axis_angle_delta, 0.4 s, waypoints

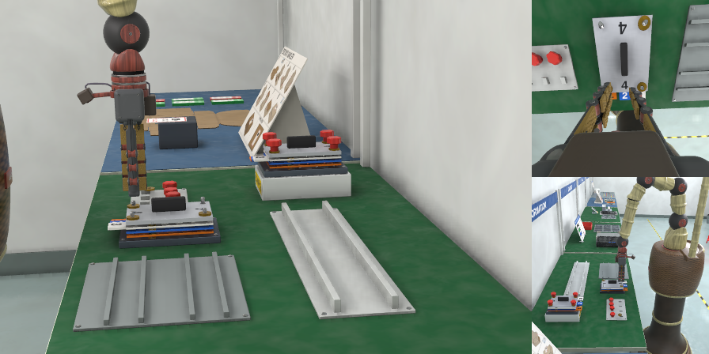R 417 69 904, -1 -1 -100, -1 -100 1, 36. Base. Camera 469 -1563 1277, 12 97 -22, 99 -12 -2

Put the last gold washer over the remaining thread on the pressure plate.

position: 1.2 16.7 0.0; rotation: 1.00 0.03 0.04 0.3
base: 0.0 0.0 0.0
